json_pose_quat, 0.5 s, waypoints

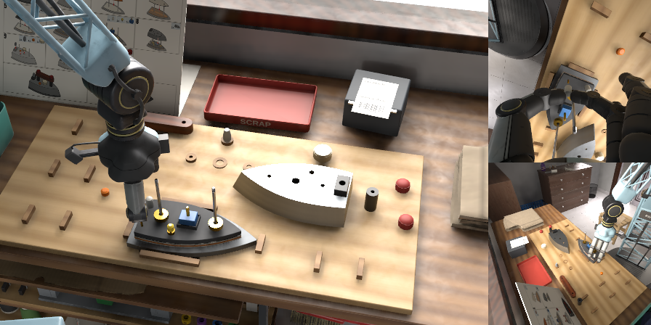R 500 -196 104, 0 0 -100, 100 6 0, 6, tips 0 -18 158, 30 94 176, 0 11 160, -30 94 176. Base. Camera -401 -324 1088, 71 -5 -71, -8 -100 -2
{"arm": {"position": [0.500, -0.196, 0.104], "rotation": [0.001, 0.685, 0.729, 0.001], "gripper": 0.006, "thumb": [0.000, -0.018, 0.158], "index": [0.030, 0.094, 0.176], "middle": [0.000, 0.011, 0.160], "ring": [-0.030, 0.094, 0.176]}, "base": [0.000, 0.000, 0.000]}

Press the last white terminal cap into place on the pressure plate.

{"arm": {"position": [0.500, -0.196, 0.089], "rotation": [0.001, 0.685, 0.729, -0.004], "gripper": 0.000, "thumb": [0.000, -0.013, 0.156], "middle": [0.000, 0.002, 0.156]}}
